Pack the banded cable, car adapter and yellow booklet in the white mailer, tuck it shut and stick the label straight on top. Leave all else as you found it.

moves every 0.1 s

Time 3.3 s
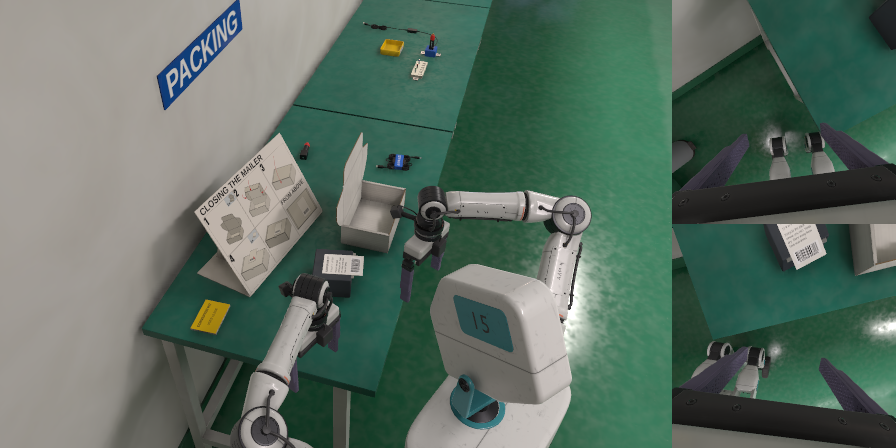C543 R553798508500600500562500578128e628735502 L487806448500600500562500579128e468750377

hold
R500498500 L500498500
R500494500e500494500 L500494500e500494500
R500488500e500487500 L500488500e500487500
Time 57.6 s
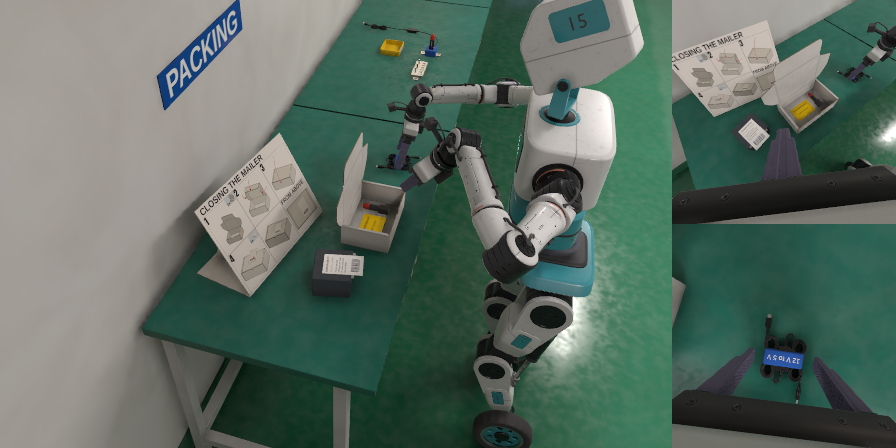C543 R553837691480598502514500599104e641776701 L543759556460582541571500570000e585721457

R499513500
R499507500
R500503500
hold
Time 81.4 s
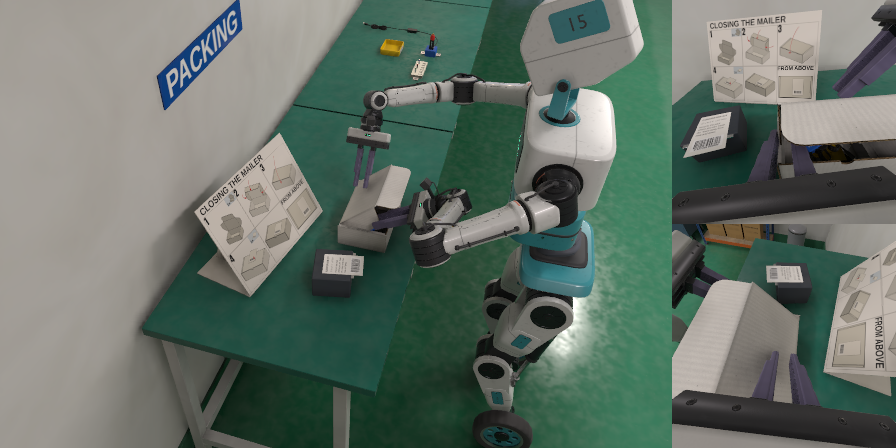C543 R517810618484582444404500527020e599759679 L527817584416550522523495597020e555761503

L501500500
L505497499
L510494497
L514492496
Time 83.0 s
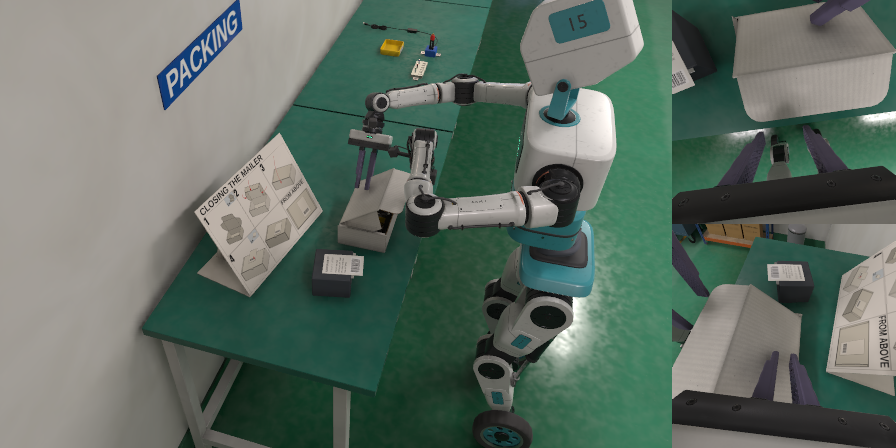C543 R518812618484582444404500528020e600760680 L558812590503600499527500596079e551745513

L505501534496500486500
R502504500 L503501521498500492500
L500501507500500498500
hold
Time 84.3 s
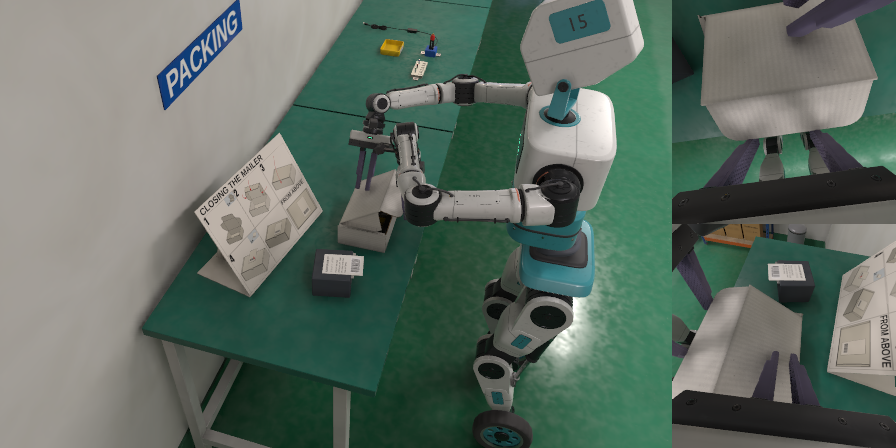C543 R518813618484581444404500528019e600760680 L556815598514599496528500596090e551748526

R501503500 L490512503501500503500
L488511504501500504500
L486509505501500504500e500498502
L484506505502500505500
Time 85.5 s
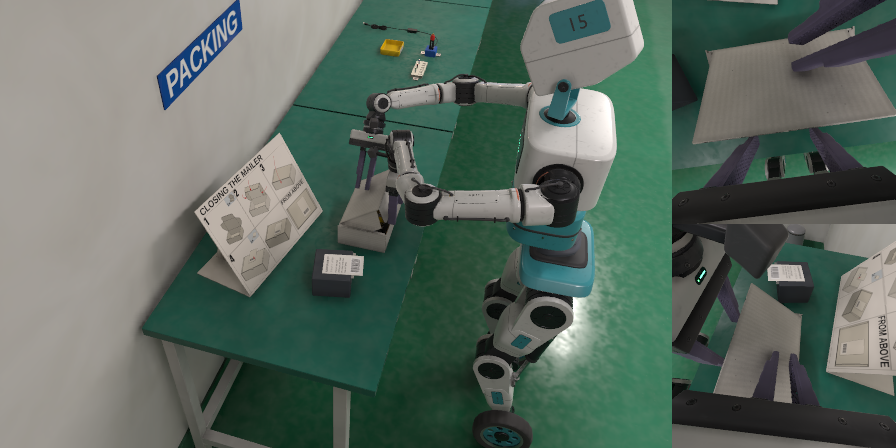C543 R518812618483581444404499528019e601761681 L544822602501600499528500596090e551749528

R507516498 L499497500501500503500
R506515498 L502496499501500504500
R504511499 L507493496501500504500
R505510498 L511491494501500504500
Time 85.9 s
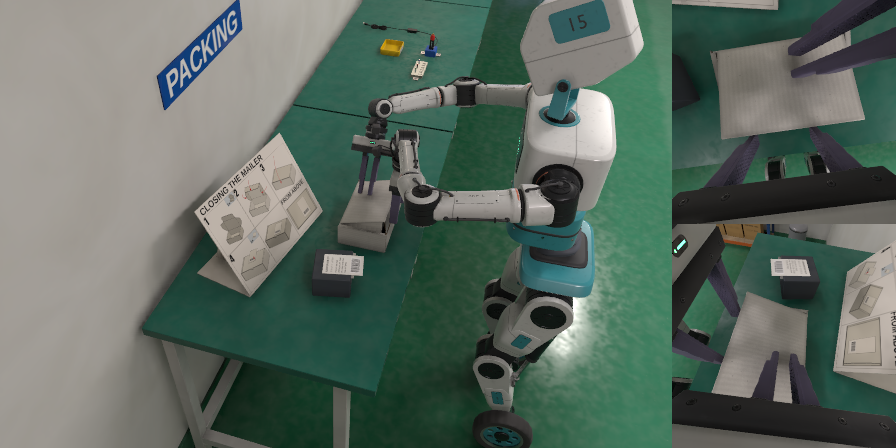C543 R521817617484581444404500527020e602763681 L546821601496600501528500596089e551748525

R508510498 L513489493501500504500
R511510497 L513489493501500503500
R512510496 L508493496
R511509496
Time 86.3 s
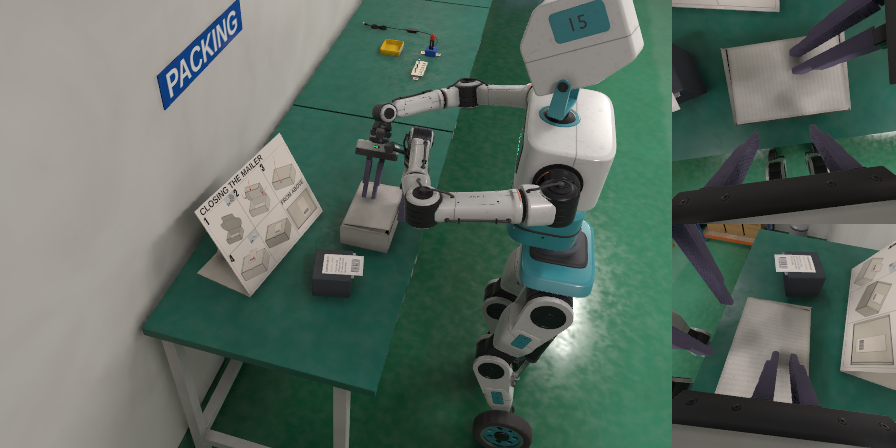C543 R523820617483582445404499528019e604765683 L550816599491600503528500596089e550746522

R507508497
R503506499
hold
hold
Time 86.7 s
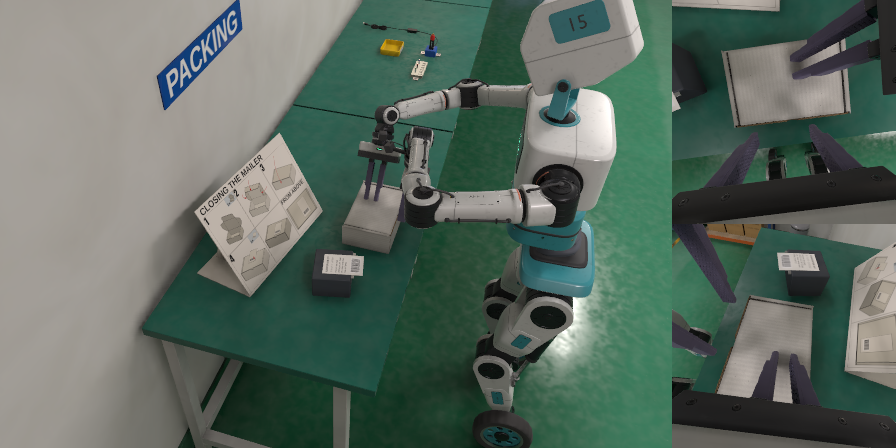C543 R525822616483582445404499528020e605766684 L550816598492600502528500596089e550746522

R502491502501500498500 L490493493502500504500
R502477507503500498480 L479484485505500509500
R500466520508500498500 L468474477508500513500
R501465534514500496500e492465504 L461468471510500516460e505483448
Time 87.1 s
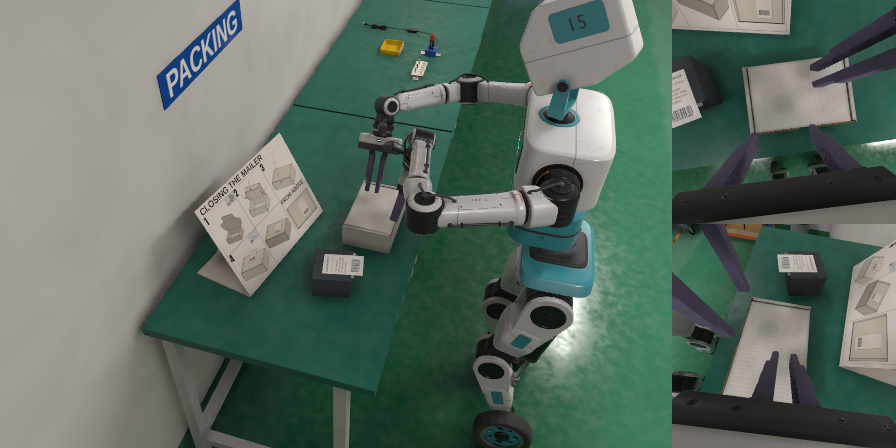C543 R526815619485584448404500528020e604760685 L544812594482598507528498596089e551743511

R500465544517500494500e491461501 L459470464510500516460e510486442
R500468545517500494500e490465497 L461476458507501516460e516492443
R501480528511499496500 L466489450496505517460e516496456
R500493509 L472500445484508519468e513495470
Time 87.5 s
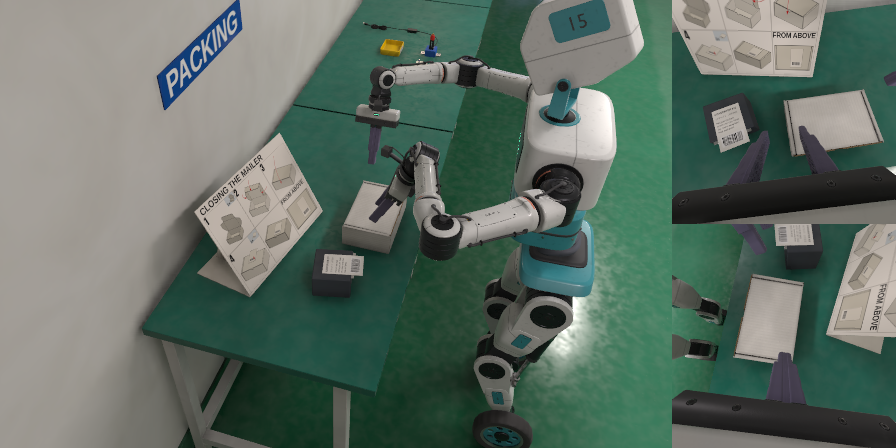C543 R526800637491595469404500528000e601746685 L525799573456588517532498595049e557738487

R500501502 L476504447476511523500
L479504451472514526500
L484505458470515526500
L489507465469516526500e499506501
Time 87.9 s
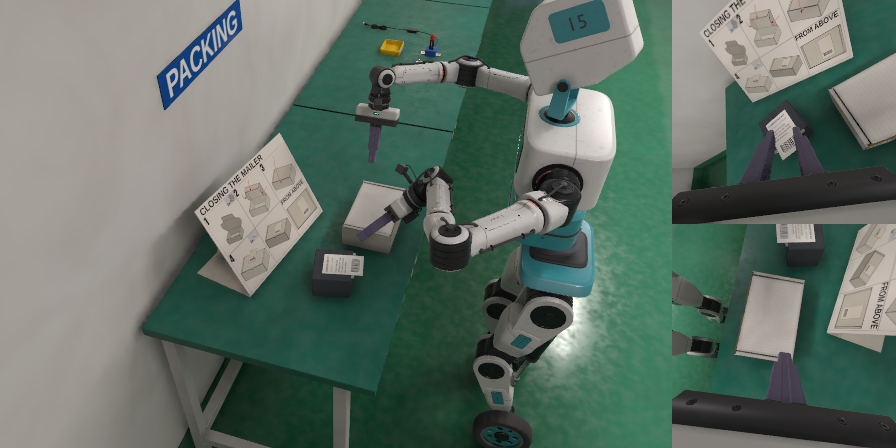C543 R526800638492595470404500527000e601746685 L516801551427569497542548577032e561739480

Re501502500 L497512475469518524500e496509507
L505517485469519522500e494518511
L514524495469521520500e496534514
L519528501470521518500e502545508
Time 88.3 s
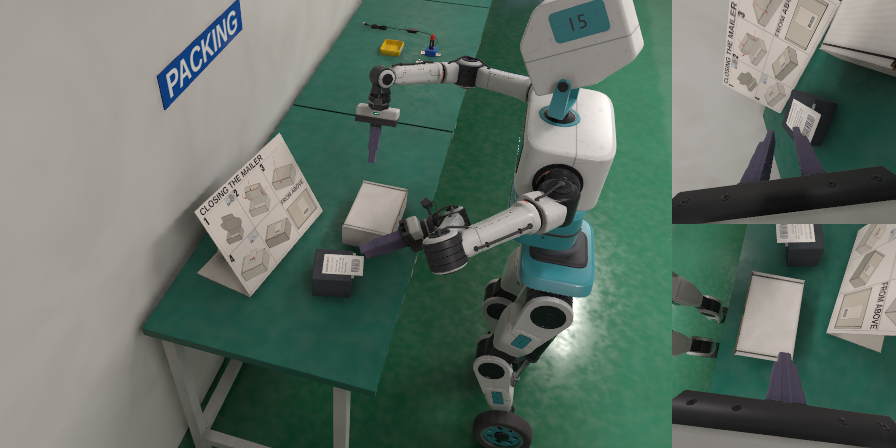C543 R526800638492595470404500527000e601747685 L518809544408538496535588531032e559748484

L518523503476517514500e506539503
L514517504483512509500e508529499
L507509503491506505500e505516499
L502502501497502502500
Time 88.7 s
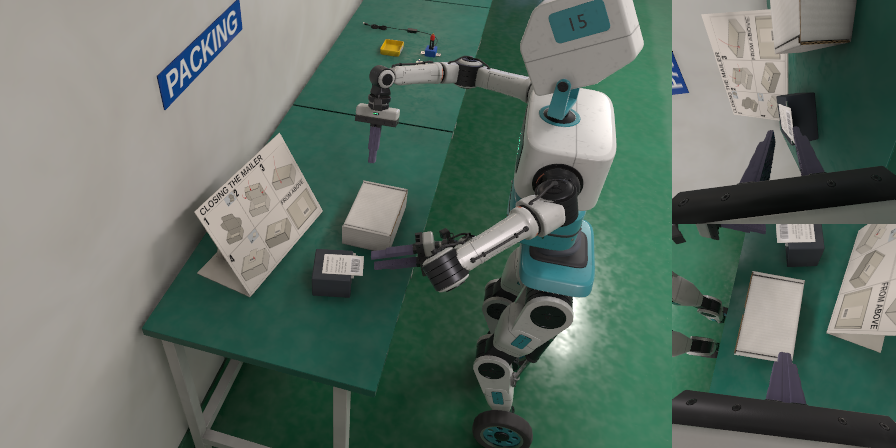C543 R526800638492595470404500527000e601747685 L525817545403524506524597499032e562761484

L500500500
hold
hold
hold
L494511502501500505500e505517502
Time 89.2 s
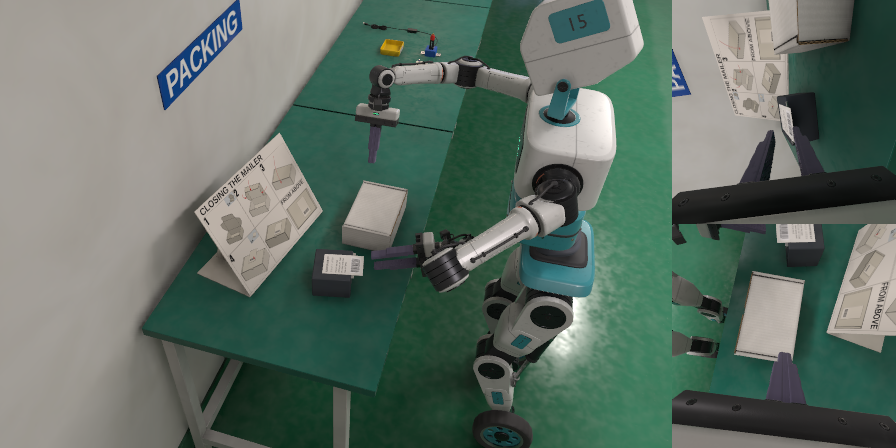C543 R526800638492595470404500527000e601747685 L525817545403524506524597498032e562761484

L487520503501500510500e510531503
L484515502500500508500e510523499
L482504502e507508494
L483500501e506502491
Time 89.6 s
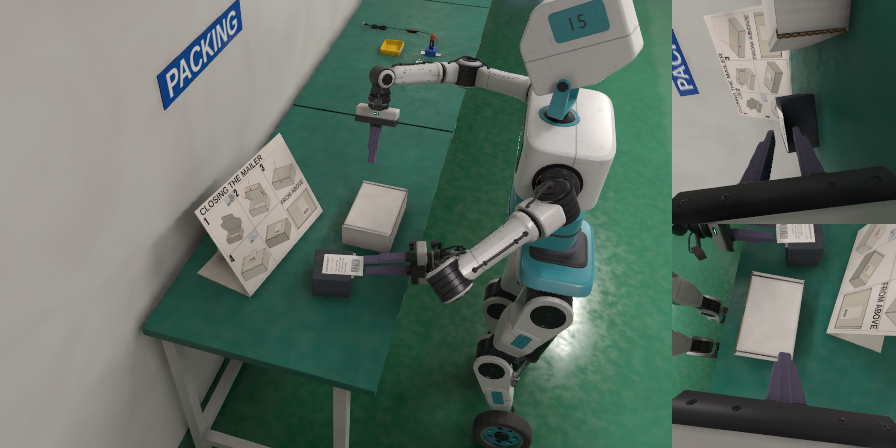C543 R526800638492595470404500527000e601747685 L519823546401514506514599499032e565770484

L486499501e506502491
L492499500e504501494
hold
L500500500
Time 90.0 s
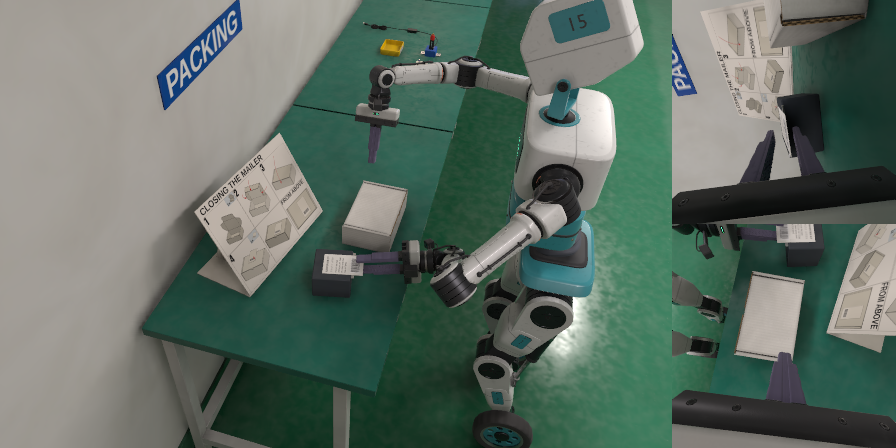C543 R526800638492595470404500527000e601747685 L514822546401514506514599499032e567770482

L500500501500500500468
hold
L500500500
hold
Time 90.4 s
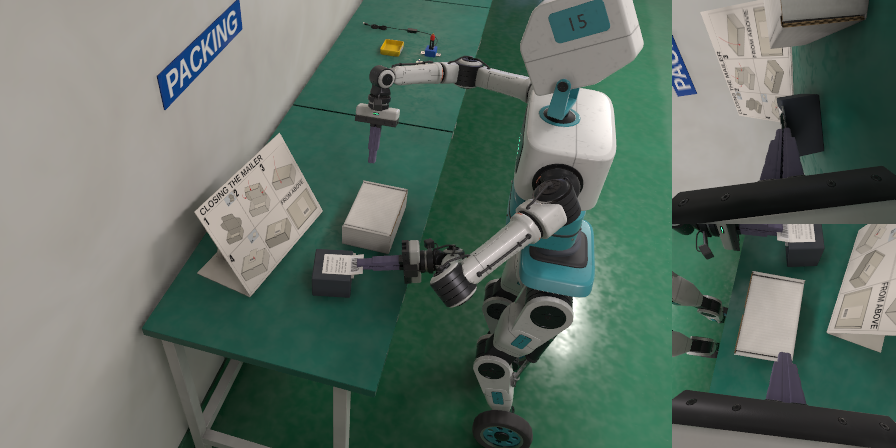C543 R526800638492595470404500527000e601747685 L514822546401514506514599499001e567770482

hold
hold
hold
hold
L500497500500500501500
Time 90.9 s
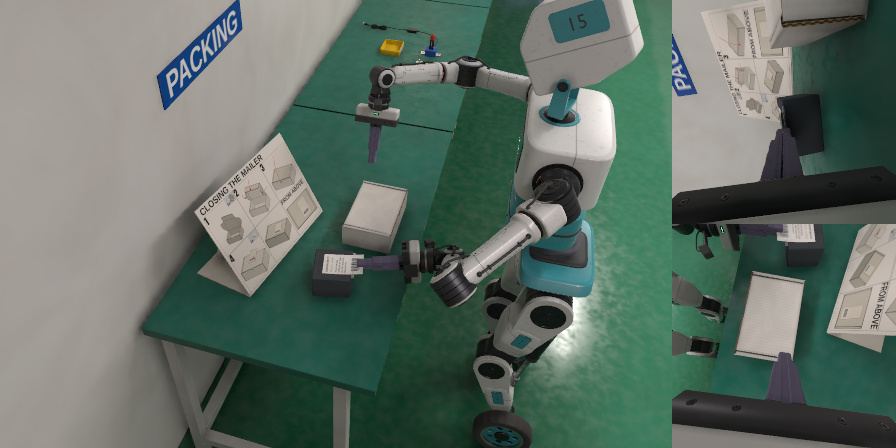C543 R526800638492595470404500527000e601747685 L514822546401514506514599499000e567770482

L501492500
L504486500500500502500
L506480499501500503500e505499491
L508475500501500504500e507500489
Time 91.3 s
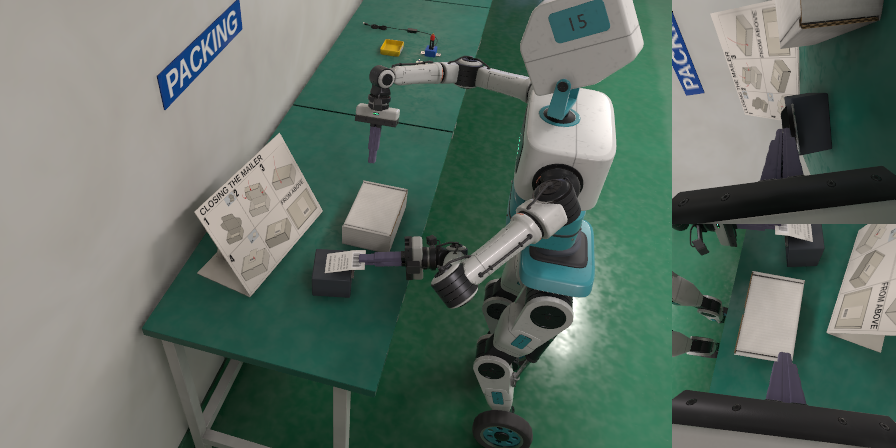C543 R526800638492595470404500527000e601747685 L515816546401511506511599500000e568769480

L511472502500501504500
R500500500 L514471514
L515472530500503501500
L515476543500505498500e485503528
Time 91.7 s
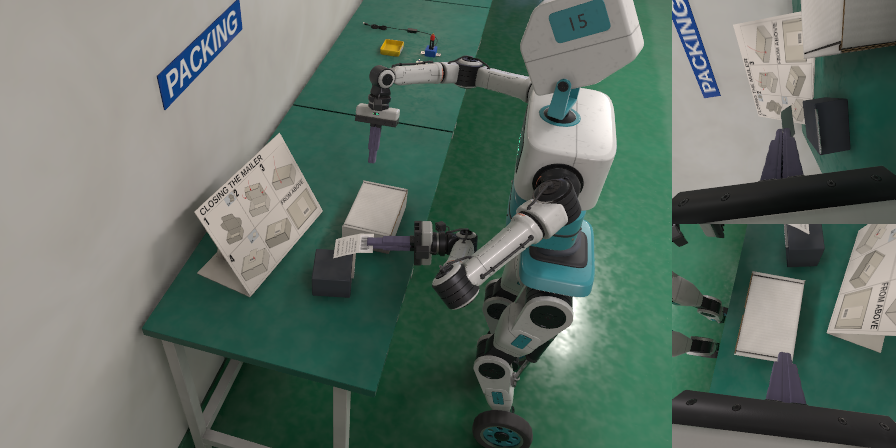C543 R526800637492595470404500527000e601747685 L520805551401508508508600499000e567769481

L515481551499505497500e482506538
L515486557499506496500e485509546
L516492559499506495500e488510549
L516499560499506495500e492511550
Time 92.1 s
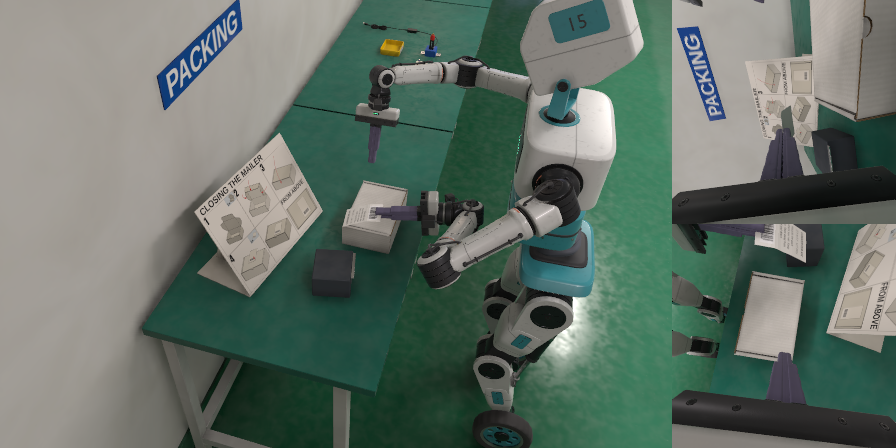C543 R526800638492595470404500527000e601747685 L528797577402515517514599497000e560773500

L516506560499507496500e497512549
L516512559499507496500e502512547
L515515556499506495500e506511544
L512513546500505496500e506508534
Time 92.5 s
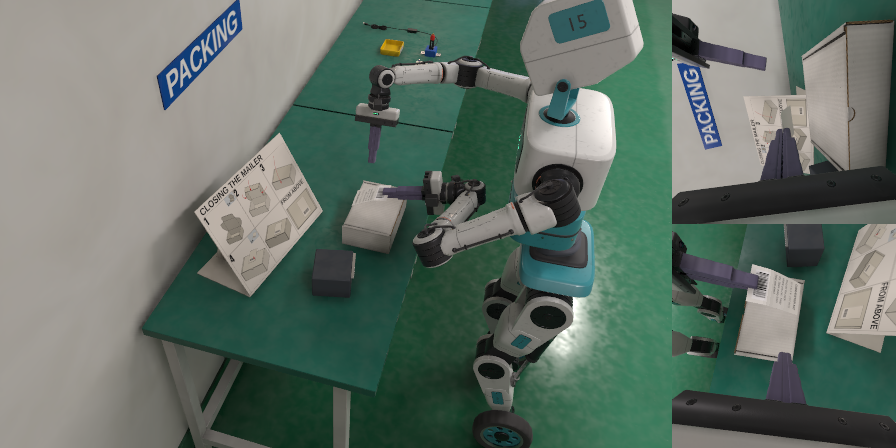C543 R526800638492595470404500527000e601747685 L534802604406522525521598494000e561778522

L509510532500504497500e505505522
L505506516500503498500
hold
L500501500
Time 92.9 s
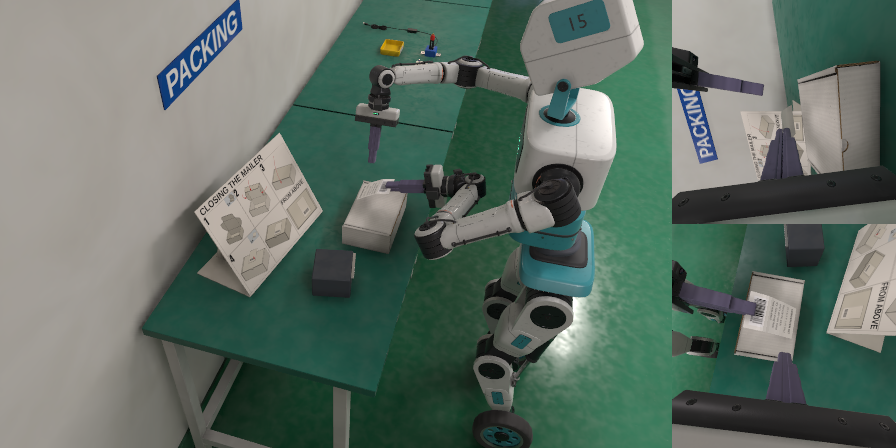C543 R526800637492595470404500527000e601747685 L537805612407524528523597493000e562780528

L500500500
R500501499 L500500500
R499503495501500500500 L500504500
R497506490502500500500 L500510500
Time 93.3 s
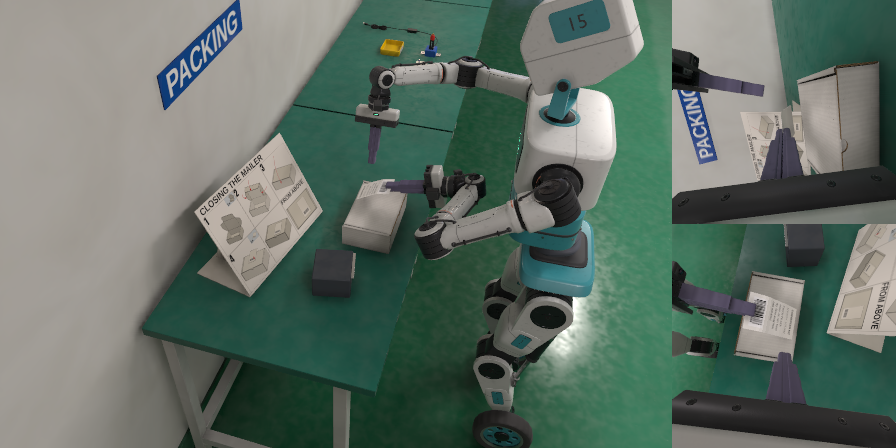C543 R526801637492595470404500527000e600747684 L537805612407524529523597493000e562780528

R496510484502501499500 L500515500
R495514479503501499500 L500518500
R494515477503501499500 L502518499
R494514477503501499500e489500483 L504515499
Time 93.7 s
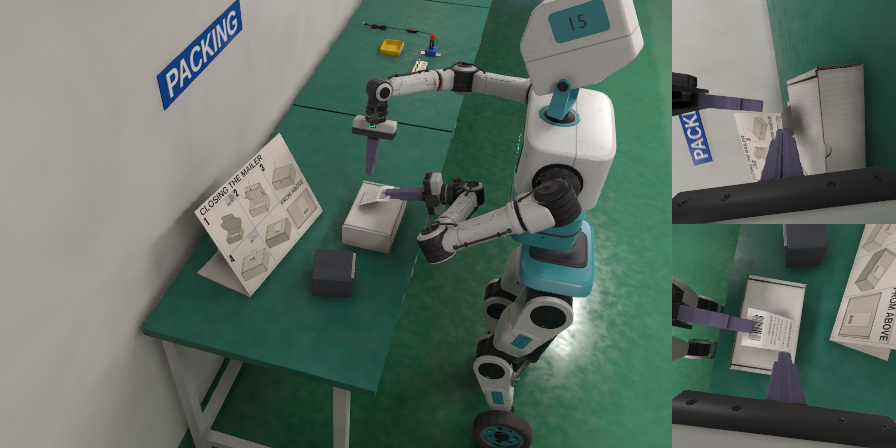C543 R524807628493596474404501528000e596749678 L537813612407524529523597493000e564783528

R494514478503500500500 L505512499
R494514478503500500500 L505511498
R496515481503501499500 L504509498
R496516484 L503506499
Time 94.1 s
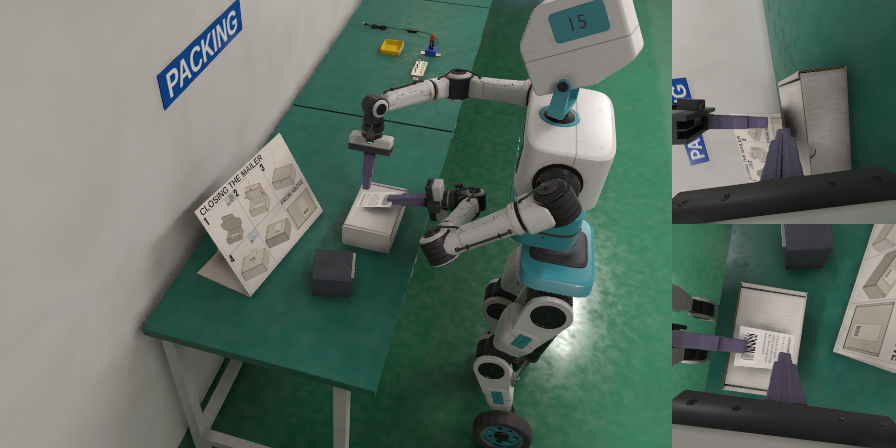C543 R521813619494598479404500529000e591750669 L539818612407524529523597493000e566786528

R497516490501500500500 L502503500
R499516495
R500515498
R500514500
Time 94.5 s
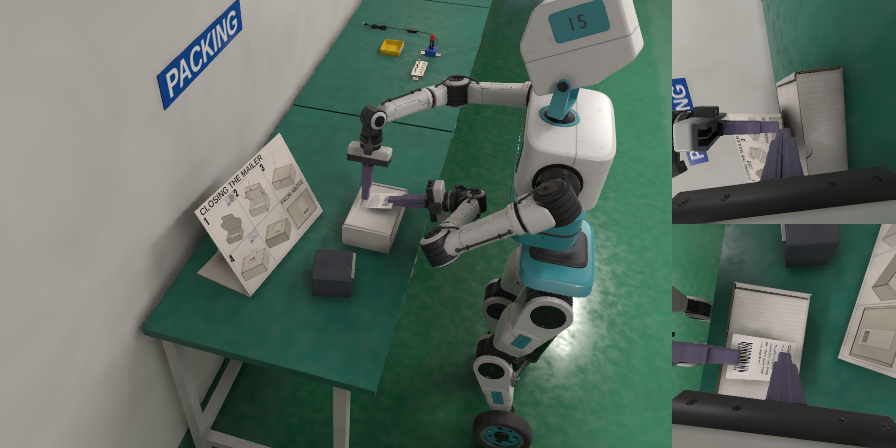C543 R521820615494598480404500529000e590753666 L539818612407524529523597493000e566786528

R500511500
R500507500 L500500500500500500514
R499504500
hold
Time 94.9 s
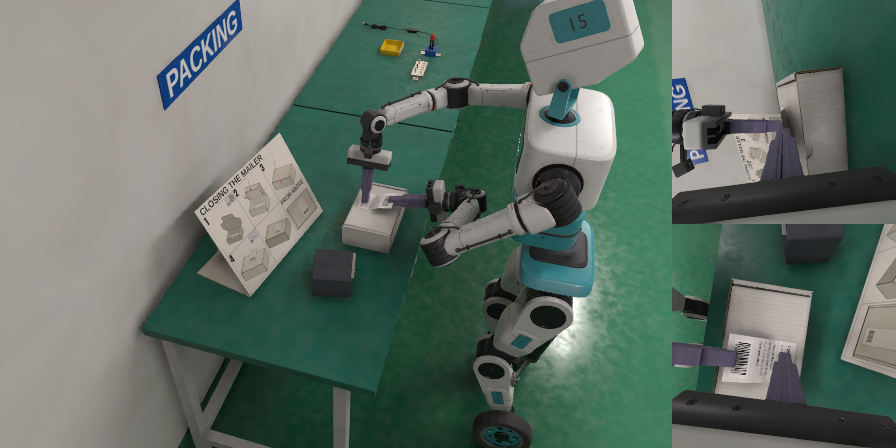C543 R521823615494598480404500529000e590754666 L539818612407524529523597493000e566786528

hold
hold
hold
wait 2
L504499499e499498503
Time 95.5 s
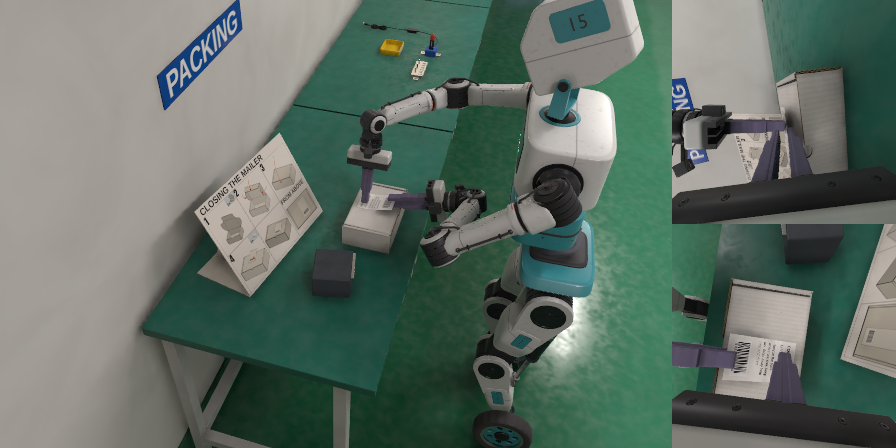C543 R521823615494598480404500529000e590754666 L539818612407524529523597493014e566786528

L508498497
L513496493
L514494488
L506491478
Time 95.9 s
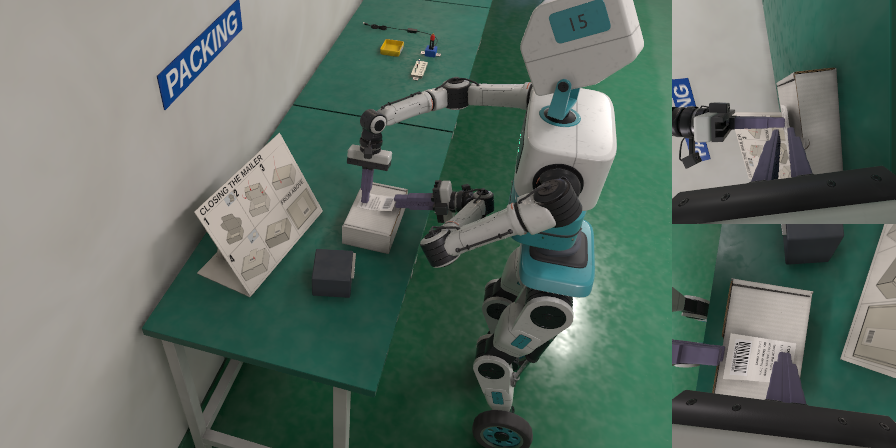C543 R521823615494598480404500529000e590755666 L545816609407524529523597493014e566786527

L495489467e495496468
R500499500 L487487462e496495457
R501495500500500500527 L484487461
R508491498 L479486461
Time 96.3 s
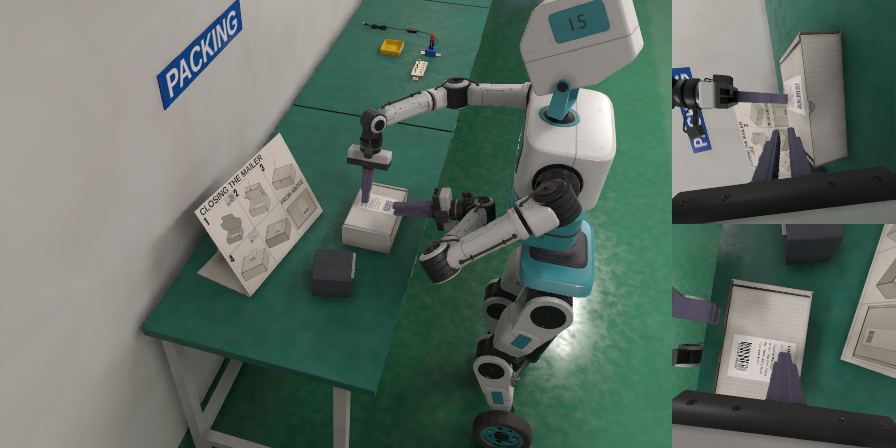C543 R521822615494598480404500529000e590754666 L541811593408525529524597493014e564783510

R516489495 L474485461500499501540
R522493493e507496516 L471485461500499501540e498471453
R525498492 L470486462500500500540e502467452
R523502493 L470486462500500500540e508467451
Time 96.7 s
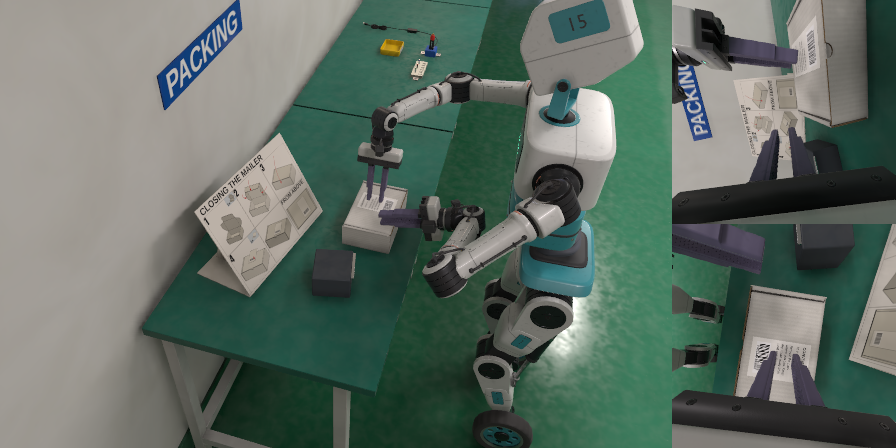C543 R530819613493598480404499529027e593753673 L529804575407524529523597492028e564771488

R518506495 L471485463500499500540e512469453
R510510497 L476488470500499500520e513476464
R503511499 L483492479e511483474
R500509500 L491496489500500500500
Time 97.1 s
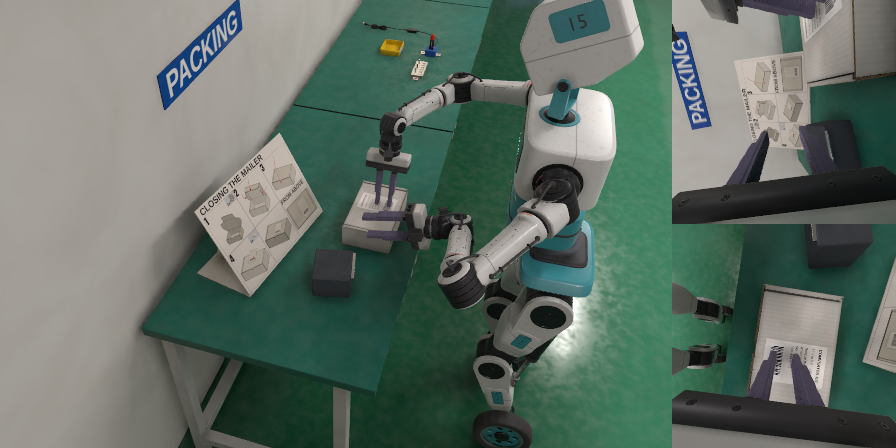C543 R535823611494598480404500529027e595755675 L518799562407524528523597493054e569760472

R500507500 L497499496
R500505500
hold
hold
hold
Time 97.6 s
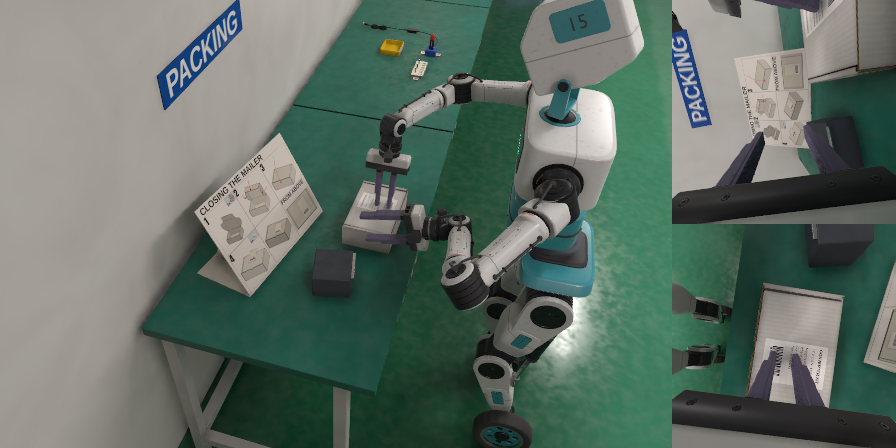C543 R535823611493598480404500529027e595755675 L518799561407524528523597493070e570759471

hold
L499501500
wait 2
R500498500
R500489501
R503475505
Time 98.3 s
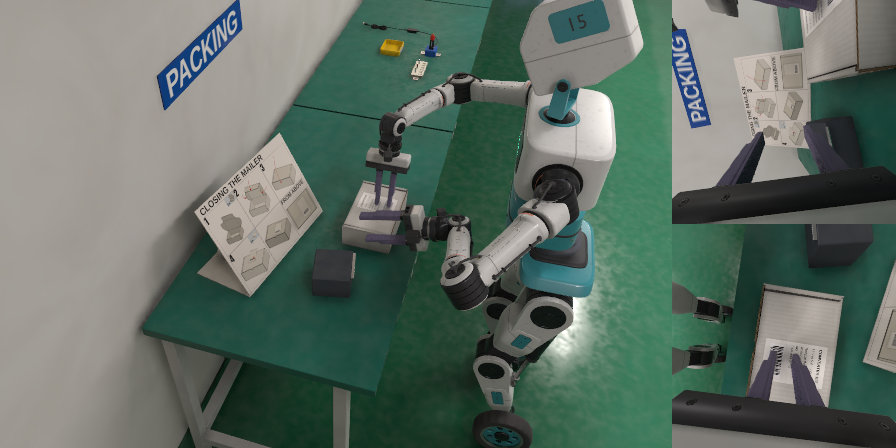C543 R535822611494598480404500529027e595755675 L517799561407524528523597493070e570759471

R507466513500500500540
R514468527500500500540
R521474539500500500540
R524476544500500499530 L500500501
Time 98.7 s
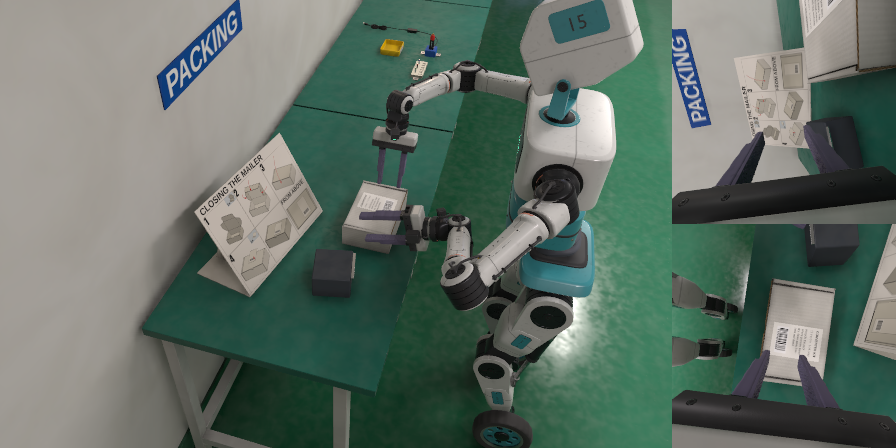C543 R541808623493598480404499529061e602749685 L517799561407524528523597493070e570759471

R524476545e532487533
R524477545e533487530
R523478544e533490526
R519482535e527493519
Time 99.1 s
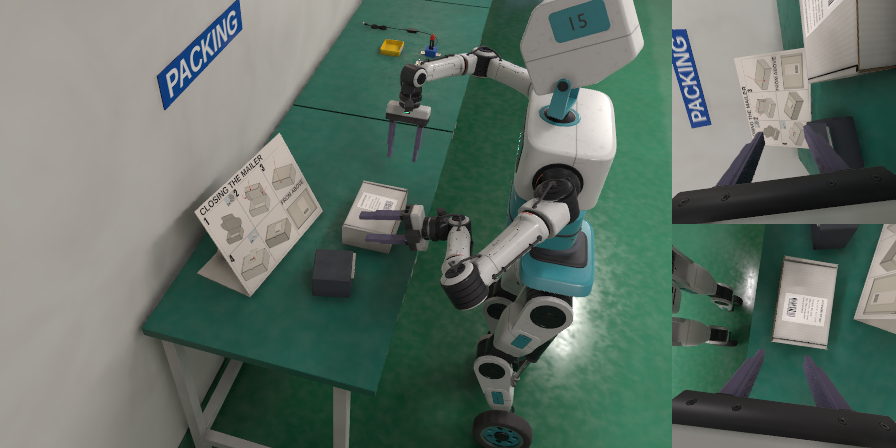C543 R551797643493598480404500529069e616744699 L517799561407524528523597493070e570759471

R514487525e520494513
R507494513
hold
R499500500500500500500
